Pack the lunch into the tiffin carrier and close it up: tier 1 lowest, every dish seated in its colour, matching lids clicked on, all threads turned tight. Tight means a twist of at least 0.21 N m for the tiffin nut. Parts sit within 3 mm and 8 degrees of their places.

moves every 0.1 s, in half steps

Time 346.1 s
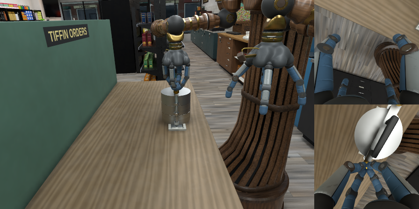C522 R519578498500600500595500470007t500487679i513500679m500513679r487500680e503514601 L586565417500600500409500541196t500610679i610500679m500390679r390500679e685524405

R501498502499408503500e501490493
R502498504498408501500
R502496504500408500500e500494500
R502498504500408500500
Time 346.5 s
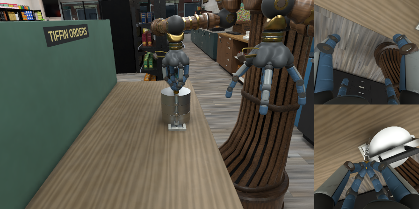C522 R519578498500600500592500539007t500487679i513500679m500513679r487500680e503512601 L586565417500600500409500541196t500610679i610500679m500390679r390500679e685524405

R501498502500406500500e501494493
R502500504500406500500
R502498504498408501500e500494500
R501500502498408501500
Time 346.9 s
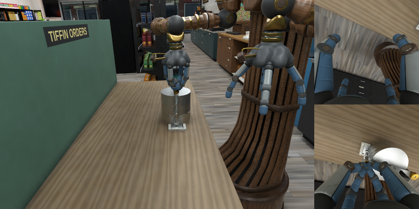C522 R519578498500600500545500590007t500487679i513500679m500513679r487500680e503511601 L586565417500600500409500541196t500610679i610500679m500390679r390500679e685524405

R502502504500410500500
R504508503500440500500e501502497
R501510502
R499510503500528500500
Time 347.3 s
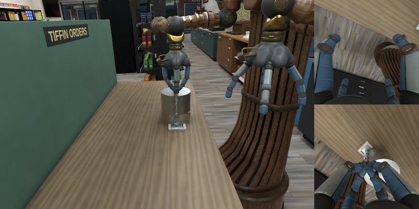C522 R519579498500600500501500600006t500487679i512500679m500513679r488500679e503510601 L586565417500600500409500541196t500610679i610500679m500390679r390500679e685524405

R499510503500570500500
R499510503500590500500m500499500e501508497
R502510504500596500500r500499500
R502510504500596500500
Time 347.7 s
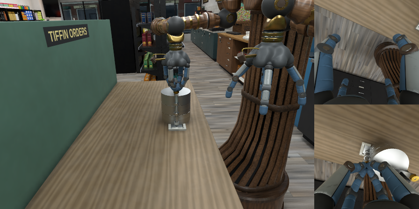C522 R519579498500600500550500587006t500487679i512500679m500513679r488501679e503512601 L586565417500600500409500541196t500610679i610500679m500390679r390500679e685524405

R502510504500596500500e502512492
R502510504500596500500e502508495
R502510504500596500500e502512492
R502510504500596500500e502514492
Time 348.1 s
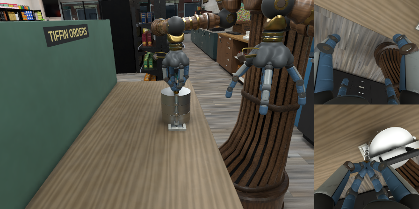C522 R519579498500600500597500524006t500487680i512499679m500512679r488500679e503513601 L586565417500600500409500541196t500610679i610500679m500390679r390500679e685524405

R500510504500594500500i499501500e502514492
R500510504500594500500e503518496
R502510504500596500500e503516496
R502510504500596500500e503514496
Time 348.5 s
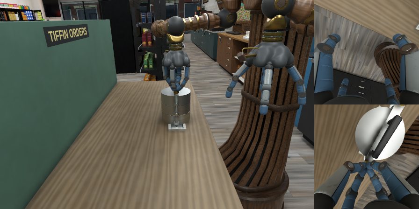C522 R519579498500600499590500456006t500487679i512500679m500512679r488500679e503515601 L586565417500600500409500541196t500610679i610500679m500390679r390500679e685524405

R502510504502596499500r501499500e502512492
R501510502502596499500
R502510504500594500500
R502510504500594500500e503514496
